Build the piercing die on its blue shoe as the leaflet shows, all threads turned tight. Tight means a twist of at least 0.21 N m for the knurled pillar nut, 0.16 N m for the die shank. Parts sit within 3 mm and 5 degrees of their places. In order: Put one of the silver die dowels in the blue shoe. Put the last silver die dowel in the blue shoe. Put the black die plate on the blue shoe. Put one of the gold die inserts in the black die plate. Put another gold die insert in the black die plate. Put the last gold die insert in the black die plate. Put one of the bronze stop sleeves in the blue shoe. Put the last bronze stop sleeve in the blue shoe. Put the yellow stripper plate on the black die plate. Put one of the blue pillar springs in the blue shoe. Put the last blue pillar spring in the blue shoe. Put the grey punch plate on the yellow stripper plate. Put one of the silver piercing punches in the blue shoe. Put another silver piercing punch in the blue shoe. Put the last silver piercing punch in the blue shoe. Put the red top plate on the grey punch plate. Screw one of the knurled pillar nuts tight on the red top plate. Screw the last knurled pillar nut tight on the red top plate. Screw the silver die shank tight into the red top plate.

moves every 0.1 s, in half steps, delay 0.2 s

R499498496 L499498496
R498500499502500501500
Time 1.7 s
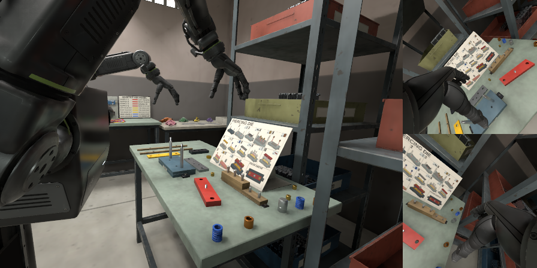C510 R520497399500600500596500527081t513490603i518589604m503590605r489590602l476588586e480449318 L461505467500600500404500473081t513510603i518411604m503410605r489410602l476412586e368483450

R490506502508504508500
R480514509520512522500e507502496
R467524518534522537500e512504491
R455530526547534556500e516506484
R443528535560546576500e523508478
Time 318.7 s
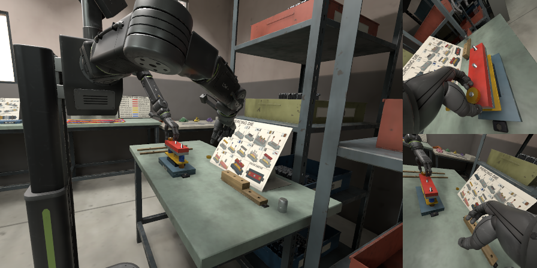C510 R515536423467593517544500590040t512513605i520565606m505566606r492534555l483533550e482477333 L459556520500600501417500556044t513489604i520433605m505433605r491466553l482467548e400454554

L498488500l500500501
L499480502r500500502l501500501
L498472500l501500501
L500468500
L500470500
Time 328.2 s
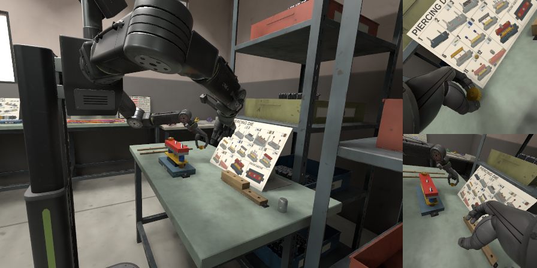C510 R515536423466593517544500590040t512513605i520565606m505566606r492534555l483533550e482477333 L501566522500600501400501490026t512481604i520442606m506443605r492466548l482467544e403530536

L441440395498550500500e492484518
L440440393499548502500e503466528
L441440395499548502500e514450538
L444446399499546502500m499505499r500499499l500499499e520444538
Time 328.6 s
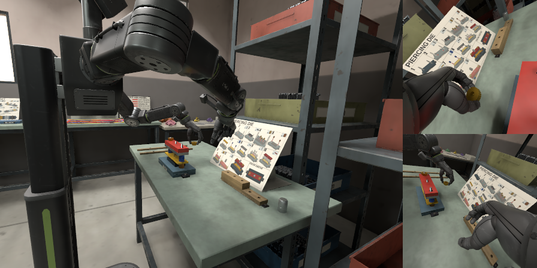C510 R514536423466593517544500590040t512513605i520565606m505566606r492534555l483533550e482477333 L491556505501600501402501519026t512481605i520442606m506443605r492465548l482466544e400528539

L449452410497542503500e524450531
L458470430498534500500e518468516
L472496453498522500500e509490504
L484512475498512500500
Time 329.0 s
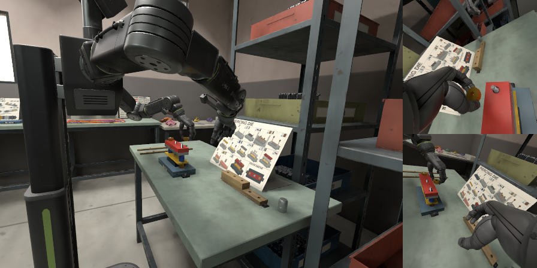C510 R515536423466593517544500590040t512513605i520565606m505566606r492534555l483533550e482477333 L482548488500600500410500543026t512481605i520442606m505443605r492465547l482465543e403520544

L491512490
hold
hold
hold
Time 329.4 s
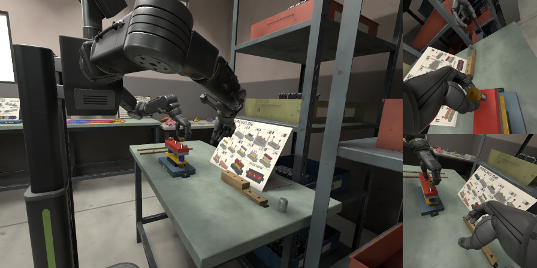C510 R515536423467593517544500590040t512513605i520565606m505566606r492534555l483533550e482477333 L479549484500600500413500550026t512481605i520442606m505443605r492464547l482465543e403520544

L498500499
L497502497498500500500
L499506494
L499510494499500502500
L499510496
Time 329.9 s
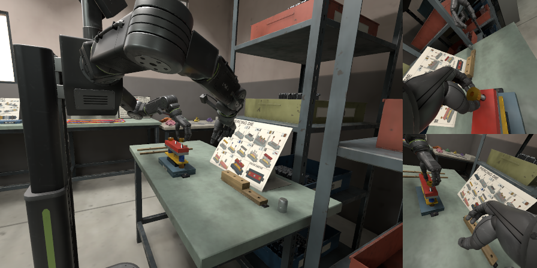C510 R515536423467593517544500590040t512513605i520565606m505566606r492534555l483533550e482477333 L479549483500600499413500550026t512481605i520442606m505443605r492464547l482465543e403520544

L500508498
L498504500
L498504500
L496504501
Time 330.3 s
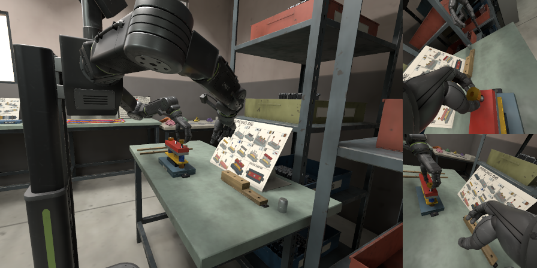C510 R515536423467593517544500590040t512513605i520565606m505566606r492534555l483533550e482477333 L479551482499600499413499550026t512481605i520442606m505443605r492464547l482465543e404521543

hold
L496502501
L498504500
L498504500
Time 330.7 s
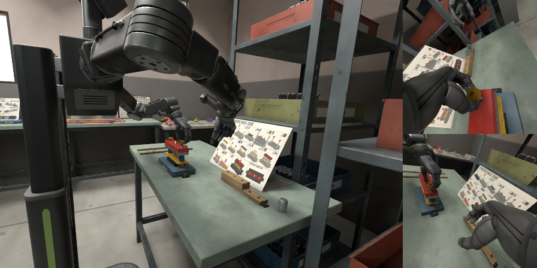C510 R515536423467593517544500590040t512513605i520565606m505566606r492534555l483533550e482477333 L479552482499600499413499550026t512481605i520442606m505443605r492464547l482465543e403521543

L498506500
L498506500
L498508500
L498510500
